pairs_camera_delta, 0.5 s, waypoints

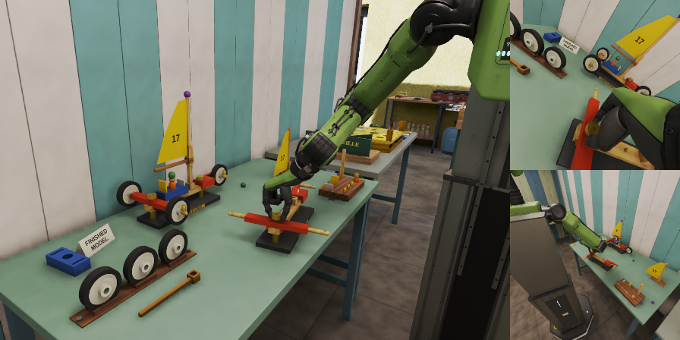R 59 122 915, -1 95 30, -85 -17 49, 13, tips 15 27 125, 15 64 126, 7 45 69, -10 42 62. Base. Camera 493, 3 -95 -31

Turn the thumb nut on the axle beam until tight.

position x=+0 y=+0 z=+0 rotation rx=+0.0 ry=+0.0 rz=+0.1 grip=-3 thumb thumb_x=-17 thumb_y=+3 thumb_z=-1 index index_x=+16 index_y=-2 index_z=+0 middle middle_x=+0 middle_y=+0 middle_z=-1 ring ring_x=+0 ring_y=+0 ring_z=-1 | base forward=+0 left=+0 turn_left=+0.0
